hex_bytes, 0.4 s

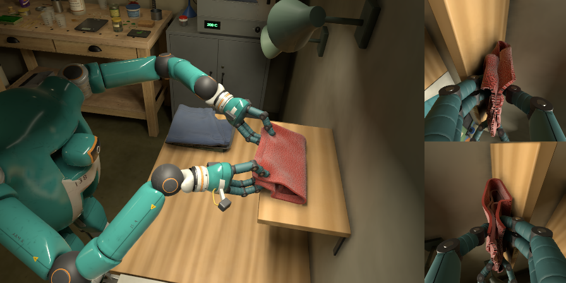R 138 574 518, 95 20 23, -21 98 3, 9, tips 0 -13 144, 12 14 146, -12 13 145. L 175 576 682, 77 29 -56, 31 -95 -7, 9, tips 0 13 145, 12 -13 146, -12 -13 146. Base. Camera 1783, 2 66 75, 100 -3 0

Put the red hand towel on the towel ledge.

7D38567A8800800800FFF8008008008008008008008008007D479B7B2800800800FFE800800800800800800800800800800800800
